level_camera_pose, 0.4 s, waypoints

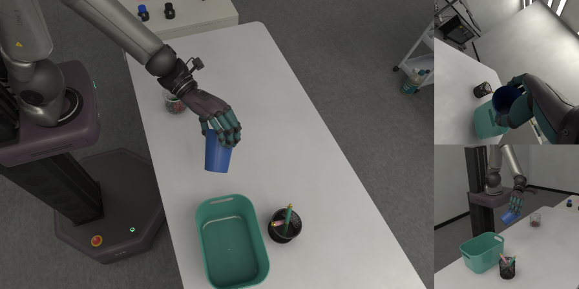R 22 623 374, 22 81 -55, 82 -46 -35, 61, tips 15 8 124, 21 83 125, 5 86 125, -13 82 122, -28 81 110. Camera 1574, 1 87 50, 100 -2 0
R505656344522581445582454465061t500500500i500500500m500500500r500500500l500500500

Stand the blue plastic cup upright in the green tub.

R515653315537591480565459436046t500523497i499487499m500493499r501496499
